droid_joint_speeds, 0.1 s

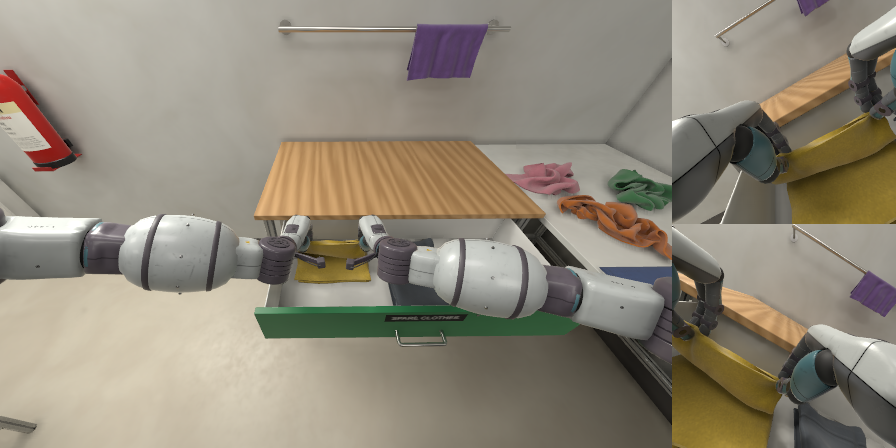R joints 90 46 -86 113 -1 -62 89, 778 -86 111, 44 10 -90, 90 4 44, 0, tips 24 53 152, 26 71 155, 5 66 153. L joints 112 43 -112 114 1 -64 108, 776 94 111, 43 -8 -90, -90 1 -43, 1, tips 17 -51 151, 30 -70 154, 6 -73 155. Torso joints 381. Base. Head 0 42. Camera 237 0 672, 74 0 -67, 0 -100 0

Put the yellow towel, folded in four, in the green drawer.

[-0.01, 0.00, -0.04, 0.04, 0.08, -0.05, -0.05, 1.00, 0.000, 0.000, 0.000, 0.000, 0.000, 0.000, 0.000, 0.000, 0.000, -0.07, 0.03, 0.03, 0.05, 0.08, -0.02, -0.09, 1.00, 0.000, 0.000, 0.000, 0.000, 0.000, 0.000, 0.000, 0.000, 0.000, 0.001, 0.000, 0.000, 0.00, 0.00, 0.00]
